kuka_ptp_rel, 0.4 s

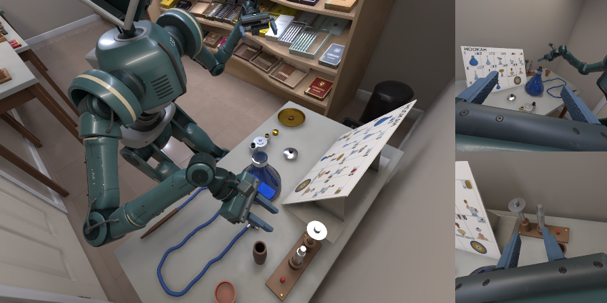R joints 29 52 -22 119 -147 77 37, 543 -315 205, 76 -4 -64, -3 -100 2, 38. L joints 1 36 49 120 -58 90 -38, 334 323 354, 45 -89 -7, -89 -45 -1, 110. Torso joints 327. Base. Camera 575 -519 722, -31 55 -77, 93 36 -11

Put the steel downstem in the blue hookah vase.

R: PTP_REL {A1 21.72, A2 -13.78, A3 -12.19, A4 -19.58, A5 -1.55, A6 13.61, A7 3.39}
L: PTP_REL {A1 -0.02, A2 0.00, A3 0.08, A4 0.20, A5 0.03, A6 -0.05, A7 0.13}
